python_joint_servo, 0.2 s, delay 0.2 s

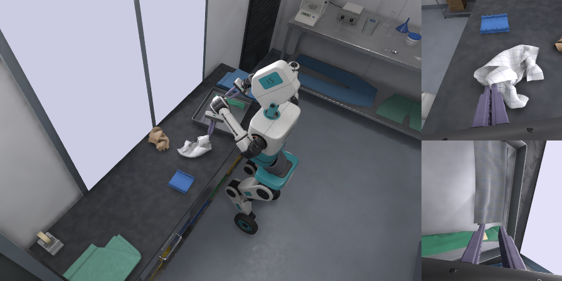R joints 113 68 -112 128 -110 58 146, 495 -233 126, 56 18 -81, 80 13 59, 30. L joints 117 -9 -137 83 126 -93 171, 404 143 73, -17 66 -73, 97 26 0, 2. Torso joints 252. Base. Camera -290 1231 1639, 33 -53 -78, -81 -58 6
right.servo_j([1.975, 1.191, -1.955, 2.236, -1.924, 1.017, 2.549])
right.gripper.move(0.030)
left.servo_j([2.046, -0.161, -2.399, 1.443, 2.199, -1.620, 2.981])
left.gripper.move(0.002)
torso.move(0.252)
base.move(0.000, 0.000, 0.000)

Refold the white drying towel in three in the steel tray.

right.servo_j([1.975, 1.190, -1.955, 2.236, -1.924, 1.018, 2.549])
left.servo_j([2.173, -0.044, -2.322, 1.602, 2.147, -1.575, 2.880])
left.gripper.move(0.005)
